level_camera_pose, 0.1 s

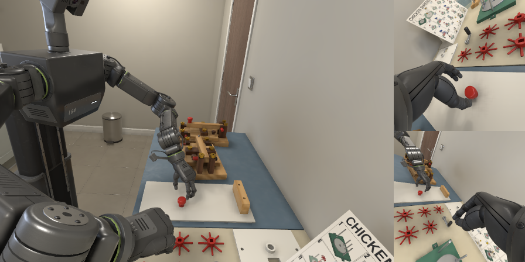R -46 336 268, 6 95 32, 73 -26 63, 0, tips 8 37 102, 17 40 105, 6 37 57, -8 35 51, -18 34 46. L -2 534 645, 0 100 0, -75 0 66, 53, tips 12 -7 105, 20 -72 106, 6 -72 105, -8 -34 55, -18 -33 50. Base. Camera 1469, 4 41 91, 100 -10 0
R489584317506595532573474563000t500500500i500500500m500500500r500500500l500500500 L500634411500600500425500566053t500500500i500500500m500500500r500500500l500500500 B500500500

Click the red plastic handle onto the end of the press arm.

Rt502500500m500500501 L500637412500600500424500565053m500500501r500500499l499500500
